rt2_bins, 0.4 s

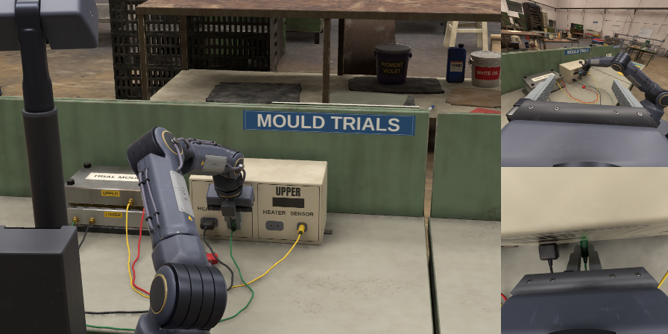R 707 -233 59, 42 -5 -90, -11 -99 0, 13. L 325 317 421, 55 -83 -7, -83 -56 4, 110. Base. Camera -1229 -387 921, 94 5 -34, 5 -100 -1

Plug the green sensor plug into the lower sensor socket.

0 129 128 128 128 128 128 185 128 128 128 128 128 128 0 128 128 128
